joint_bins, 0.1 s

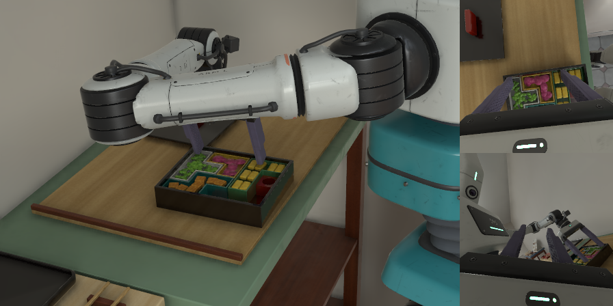R joints -28 6 22 132 -53 82 -32, 263 -117 257, 22 89 39, 77 9 -63, 51. L joints 83 45 -94 112 -97 63 -3, 443 92 62, 12 -34 -93, -94 -33 0, 116. Torso joints 404. Base. Camera -433 970 748, 62 -62 -49, -73 -68 -5

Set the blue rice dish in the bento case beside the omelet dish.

128 128 128 128 128 128 128 101 128 128 128 128 128 128 128 255 128 128 128 128
